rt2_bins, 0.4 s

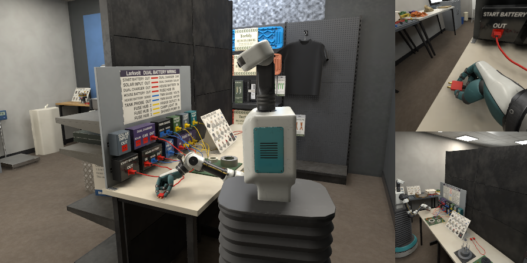R 482 -211 865, 11 62 -78, 98 -18 -1, 10, tips 14 29 124, 20 63 126, 6 44 71, -10 40 63, -21 40 57. Base. Camera 17 1017 1453, 22 -95 -21, -98 -22 -2

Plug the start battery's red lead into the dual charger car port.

0 128 128 146 128 128 128 255 128 126 129 128 130 129 128 128 126 128 128 126 128 128 126 128 128 128
